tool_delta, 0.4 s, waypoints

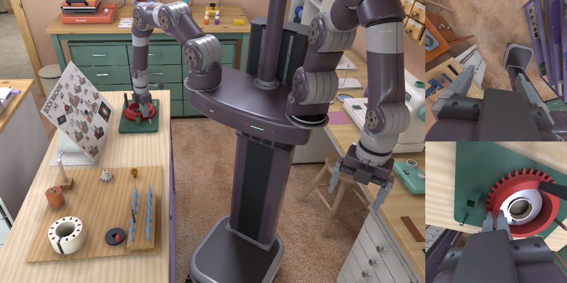R -298 871 1312, 0 100 0, -56 0 83, 12. L 359 584 546, 0 100 0, -85 0 53, 94. Base. Camera 1738, 2 62 79, 100 -3 0

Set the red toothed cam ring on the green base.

R499500501500500500518 L500500500500500500500 B500500500
